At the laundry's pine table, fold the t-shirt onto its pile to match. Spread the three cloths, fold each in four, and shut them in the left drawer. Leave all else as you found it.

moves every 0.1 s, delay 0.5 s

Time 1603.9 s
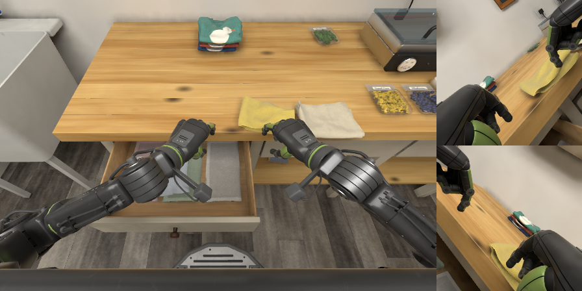C557 R534615325476587544459450576024t515520624i515574625m507543574r490540566l478539560e609607237 L493615324523586545460550424025t515480624i515426625m506456574r490460566l479461559e399613261 E500556

B500445500
B500449501
B500454501
B500459500
B500465499
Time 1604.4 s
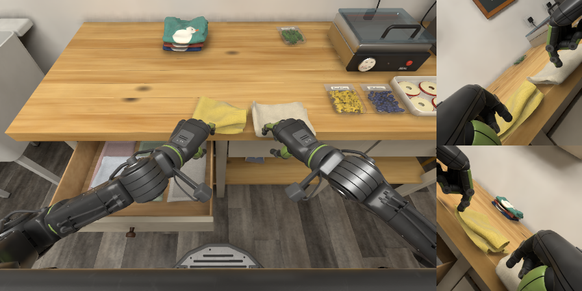C557 R533615325476586544459450576024t515520624i515574625m507543574r490540566l478539560e609607237 L493615324523586545460550424025t515480624i515426625m506456574r490460566l479461559e399613261 E500556

B499471500
B499477500
B500483500
B500491500
hold
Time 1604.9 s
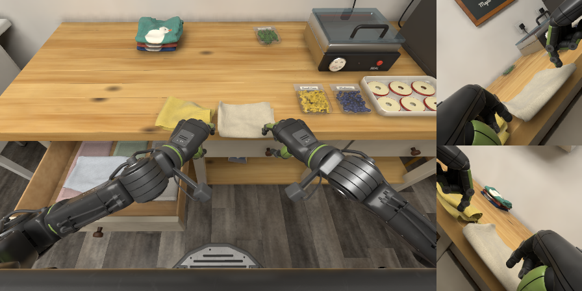C557 R533615325476587544459450576024t515520624i515574625m507543574r490540566l478539560e610607237 L493615324523587545460550423025t515480624i515426625m506456574r490460566l479461559e400613261 E500556

hold
hold
hold
hold
hold
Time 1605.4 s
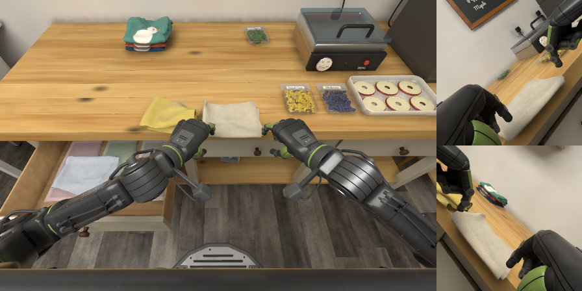C557 R533616325476586544459450576024t515520624i515574625m507543574r490540566l478539560e611607237 L493615324523587544460550423025t515480624i515426625m506456574r490460566l479461559e401613261 E500556

hold
R497500500501500500500t500498500i500502500 L500500500t500503500i499497500
R495500501t500496500i500504500 L502500501501500499500t500504500
R492501502502500501500 L504501503503500498500
R489502504504500502500 L505502504504500498500i500499500
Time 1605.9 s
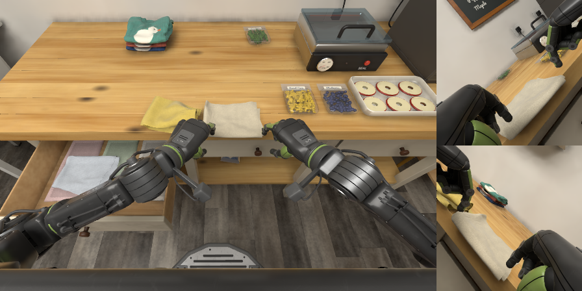C557 R534615325476587544459450576024t515520624i515574625m507543574r490540566l478539560e612607237 L493615324523586544460550423025t515480624i515426625m506456574r490460566l479461559e402613261 E500556

R487503505505500502500 L505503505504500498500
R487504506505500502500 L505504506504500498500
R489505506505500503500 L504505507505500498500
R491506507504500503500 L503506507505500497500
R492506507504500502500 L503506507505500497500
R494506507505500502500 L502506508505500497500
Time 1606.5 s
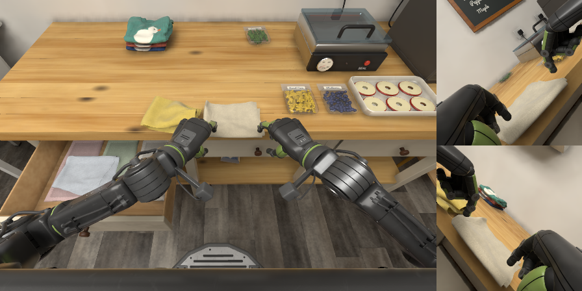C557 R530616326475585547460447575030t515516624i515578625m507543574r490540566l478539560e609611238 L495616326525584547461554425030t515484624i515423625m506456574r490460566l479461559e404614261 E500556

R497507507504501502500 L501507508
R499507507 L501507508502500499500
R500508507501500500500 L501507507
R500507507 L500508506
R500506505 L499506504
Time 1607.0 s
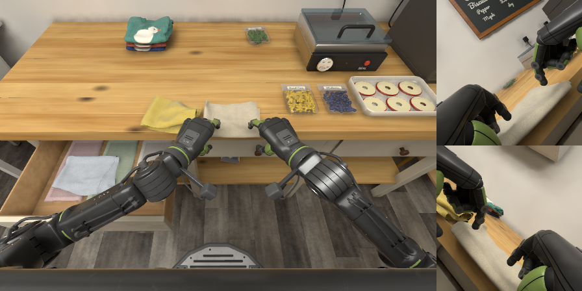C557 R525618331471579553462439570030t515516624i515578625m507543574r490540566l478539560e602617237 L497618331529579554463561430030t515484624i515422625m506456574r490460566l479461559e405616258 E500556

R500504502 L499504503
R500502500
hold
R500500499
hold
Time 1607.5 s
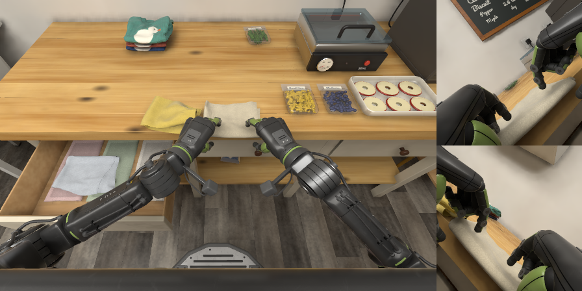C557 R524622335470577557464436568030t515516624i515578625m507543574r490540566l478539560e599619237 L498622335530577557464564432030t515484624i515422625m506456574r490460566l479461559e407618257 E500556

hold
hold
R499500499
L499501498
R499500498
L499500499
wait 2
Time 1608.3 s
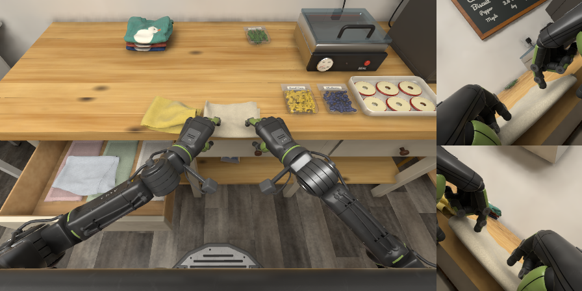C557 R524623336470577557464436568030t515516624i515578625m507543574r490540566l478539560e598619237 L498622336530577557464564432030t515484624i515422625m506456574r490460566l479461559e407618257 E500556

R500500501 L500500500
R500500503 L500500502
R500500505 L500500505
R500500506 L500500507
R499500506 L500500507
R499500506 L500500506
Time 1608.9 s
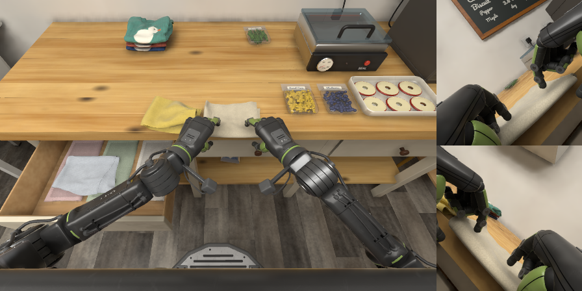C557 R524622336470577557464436568030t515516624i515578625m507543574r490540566l478539560e598619237 L497623336530577557464564432030t515484624i515422625m506456574r490460566l479461559e407618256 E500556

R500500504 L500500504
R500499502 L500498502
R500496500 L500495500
R500493500 L500493500
R500491499 L499492499e498494510
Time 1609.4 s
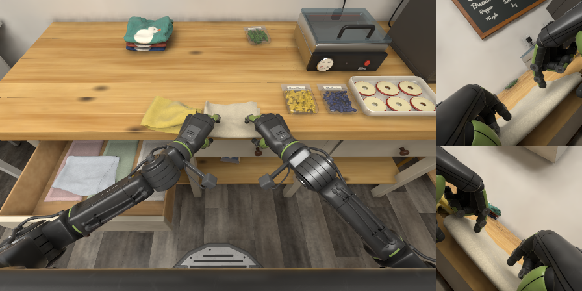C557 R523622340470577557464436568030t515516624i515578625m507543574r490540566l478539560e598619241 L497623340530577557464564432030t515484624i515422625m506456574r490460566l479461559e407617259 E500556

R500492499 L499492499
R500494499 L500494499
R499495499 L501496499
hold
hold
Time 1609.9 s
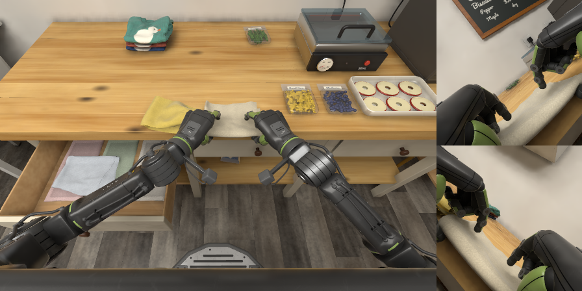C557 R523621341470577557464436568030t515516624i515578625m507543574r490540566l478539560e598618243 L497621341530577557464564432030t515484624i515422625m506456574r490460566l479461559e407616260 E500556

hold
R501501498t500506500i500495500 L499501498t500495500i500504500
R501502497 L499501497
R501502496t500505500i500495500 L498501496t500495500i500504500
R501502496t500504500i500495500 L499502496t500496500i500504500
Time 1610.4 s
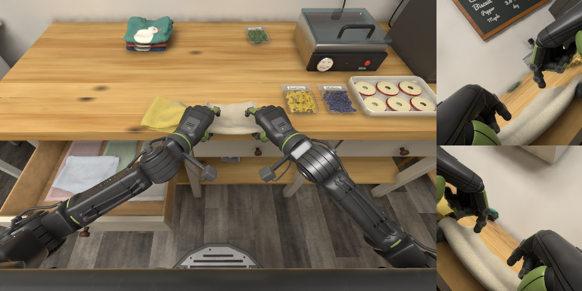C557 R523618341470577557464436568030t515516624i515578625m507543574r490540566l478539560e598618244 L497618341530577557464564432030t515484624i515422625m506456574r490460566l479461559e407615263 E500556

Rt500504500i500495500 L499502497t500496500i500504500
R501501497t500504500i500495500 L499502497t500496500i500504500
R501502497t500504500i500495500 L498502497t500496500i500504500
R501502496t500504500i500495500 L499502496t500496500i500504500
R501502497t500504500i500494500 L499501496t500496500i500504500
R501501497t500504500i501494500 L499502497t500496500i500504500
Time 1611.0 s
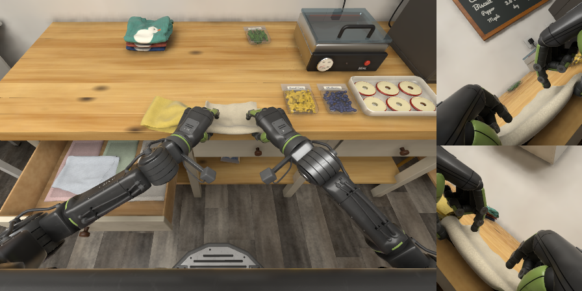C557 R524618340470577557464436568021t515522624i515572625m507543574r490540566l478539560e599618243 L497618341530577557464564432022t515479624i515427625m506456574r490460566l479461559e406615261 E500556

R501502497t500504500i501494500 L499502497t500496500i500504500
R501502496t500504500i501494500 L499502497t500496500i500504500
Rt499505500i500494500 L498501496t500496500i500504500
R501501497t499505500i500494500 L498501497t500496500i501505500
Rt500505500i501494499 L499501498t500496500i501505500
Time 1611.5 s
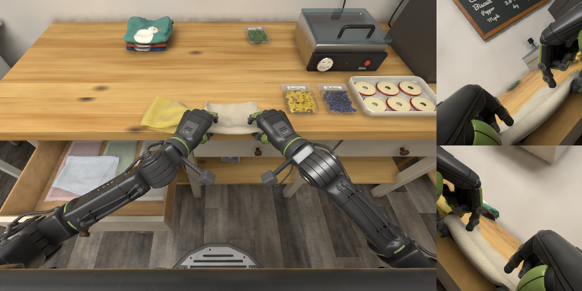C557 R525619339470577557464436568009t515529624i515563626m507543574r490540566l478539560e599618241 L496619339530577557464564432013t515472624i515433625m506456574r490460566l479461559e405615260 E500556

R500501498t500505500i501493498 Lt499496500i500505500
Rt500505500i501494498 Lt500496500i500505500
Rt500507500 Lt500495500i500505500
Rt500509499i500499500 Lt500495500i501506500
Rt501510497i501493498m500500499r500500499l501500499 Lt500494500i501507499
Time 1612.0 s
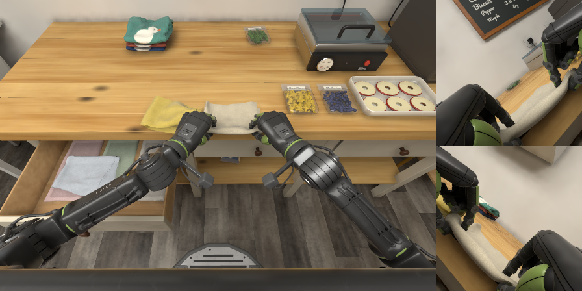C557 R525620338470577557464436568000t515535625i516555626m507543574r490540566l478539560e600618240 L496620338530577557464564432004t515467624i516439625m506456574r490460566l479461559e405615259 E500556

Rt502516494i503484495m500500497r500500497l501501498 Lt500493499i501508498
Rt503521491i504478491l501500497 Lt500492499i501504499
Rm500500497r500500497l501500497 Lt501490497i502510497r500500499
Rm500500497r500500497 Lt501484494i503517494m500500497r500500497l500500498
Rm500500497r500500497l501500498 Lt502479491i504524490
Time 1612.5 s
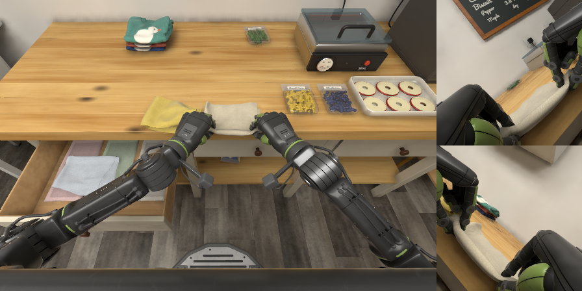C557 R525620338470577557464436568000t514538626i516554626m507543574r490540566l478539560e600618240 L496620338530577557464564432000t515462625i516444626m506456574r490460566l479461559e405615259 E500556

Rm500500497r500500497l500500498 Lm500500497r500500497l501500497
Rm500500497l500500498 Lm500500497r500500497
Rm500500497r500501497l500500498 Li504522491m500500497r500500497l500500498
R500497498m500500497l500501498 L500498498m500500497r500500497l500500498
R500494498499499500500m500500497r500501498 L500494498499501501500m500500497r500500497l500500498
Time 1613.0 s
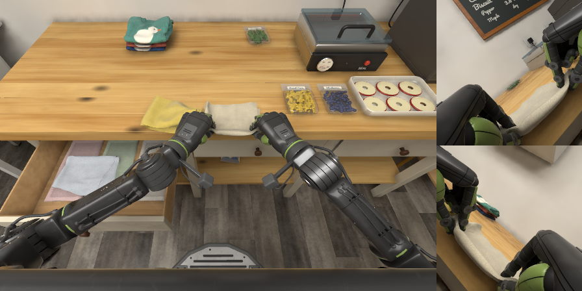C557 R525620338470577557464436568000t515538625i517552626m507544570r490540562l479539556e600618240 L496620338530577557464564432000t516461626i517445627m506456573r490460565l479460559e405615259 E500556

R500489497497499499500m500501498r500501499l500501499 L500488498497501502500m500500497l500499498
R500485496496499498500r500501499l500501499 L500484497496501502500m500500497r500499498l500499498
R501480496495499497500m500501499l500501499 L500481495496502502500m500500497r499499498l500499498
R501478494495498497500r499501499l500501499 L499479494495502503500m500499498
R500477493494498497500 L499478493494501504500r499499499l500499499
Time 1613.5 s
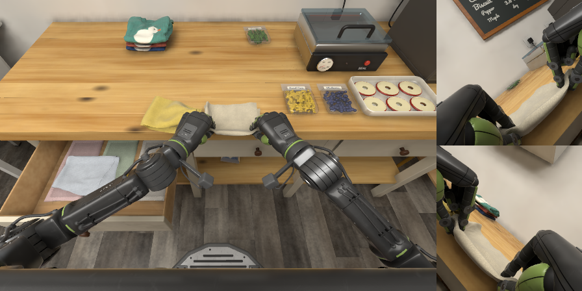C557 R525619338470577557464436568000t515538625i517552626m507544565r490540558l479540552e601617241 L496619338530577557464564432000t515461625i516446626m506456568r491460560l479460554e404615260 E500556

R500478492493499496500r500502499 L500477492493501504500e501481527
R500477491492500495500 L500476491492501504500r500498499
R499475490491500495500 L500475490491500505500
R499477488490500494500 L501477488490500506500
R500482486490500494500 L501482487490500506500
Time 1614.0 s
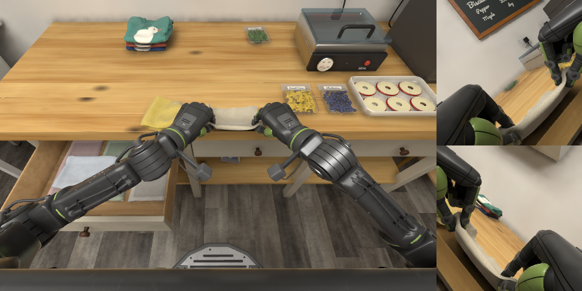C557 R525611336472582550460442571000t515538625i517552626m507545563r490541557l478541551e604613248 L495611337528582550460558429000t515461625i516446626m506456563r490459557l478459552e403610267 E500556

R500489485490500494500 L501490484490500506500
R499497483490499494500 L500497483490500506500
R499504481490500494500 L500504481490500506500
R499508480490500494500 L500508480490500505500
R499511482490500495500 L500512482490500505500
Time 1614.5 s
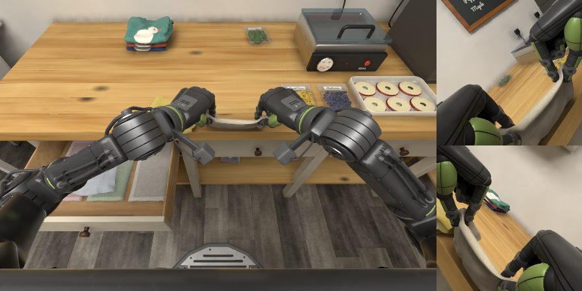C557 R525599331479591537455458579000t515538625i517552626m507545563r490543556l478542551e605606263 L495599332521590537455543421000t516461625i516446626m506455563r490457556l478458551e406601281 E500556

R499513485491500495500t502522492 L501514485491500505500
R499515488493500496500 L500516487493500504500
R500517489495500497500 L500518489495500503500
R500520490496500497500 L500520490496500503500
R500522491497500497500 L500522492496499502500
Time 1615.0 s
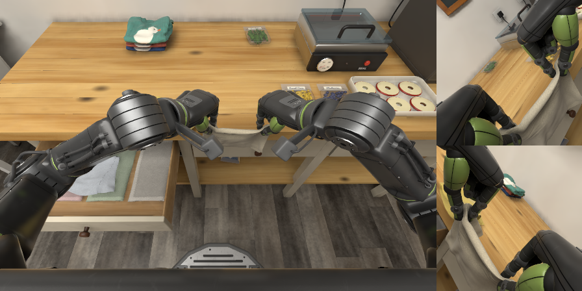C557 R525599322489597520451477584000t515538625i517552626m507545563r490543556l478542551e602601273 L495599322511597520451523416000t516461625i516446626m506455563r490457556l478458551e412597288 E500556

R500522494497500498500 L499522494497499502500
R500521496497500499500 L499521496497500502500
R500516498498500499500 L499517498
R500512499499500499500 L499512499498500501500
R500507499 L499507499
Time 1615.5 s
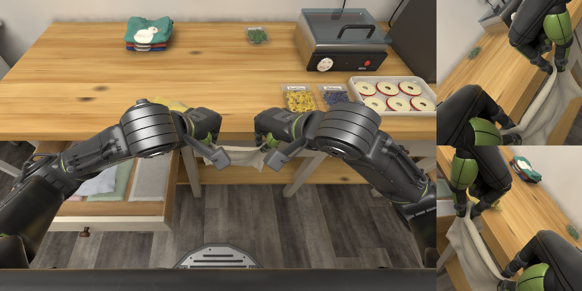C557 R525607315496600508450491586000t515538625i517553626m507545563r490543556l478542551e601603272 L496607315505600508450509414000t516461625i516446626m506455563r490457556l478458551e415600287 E500556

hold
hold
hold
B500502500
B500507500
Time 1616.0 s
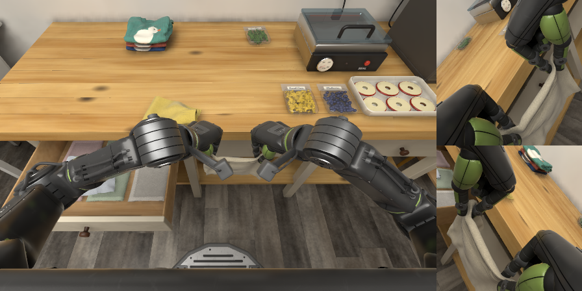C557 R525616313498600503450496586000t515538625i517553626m507545563r490543556l478542551e602606267 L496616313502600503450503414000t516461625i516446626m506455563r490457556l478458551e414603284 E500556

B500517500
B500527500
B500537500
B500546500
B500553500
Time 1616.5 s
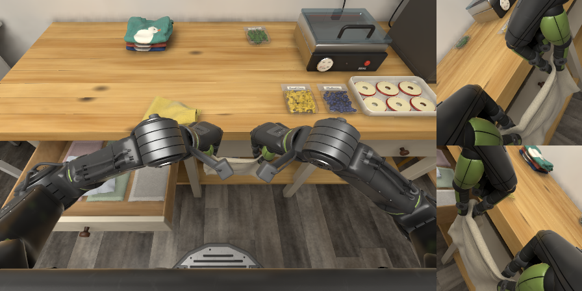C557 R525616313498600503450496586000t515538625i517553626m507545563r490543556l478542551e602606267 L496616313502600503450503414000t516461625i516446626m506455563r490457556l478458551e414603284 E500556

B500558500
B500562500
B500565500
B500567501
B500567501
